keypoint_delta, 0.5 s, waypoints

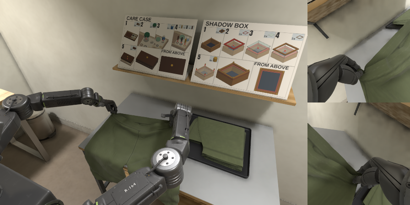R 72 668 689, -17 99 2, 6 -1 100, 0, tips 14 35 105, 19 45 106, 3 40 106, -10 38 102, -24 40 92. L -265 668 789, 18 98 -10, -53 1 -85, 0, tips 18 -47 98, 18 -55 106, 4 -46 104, -11 -44 102, -23 -46 92. Base. Camera 782, -2 60 80, 100 3 0

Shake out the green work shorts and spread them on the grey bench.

R501502504499500499499500499t507547465i495470483m502485489r500501501l500501500 L500502504500500499500500499t501475480i498530486m500508496 B593511500
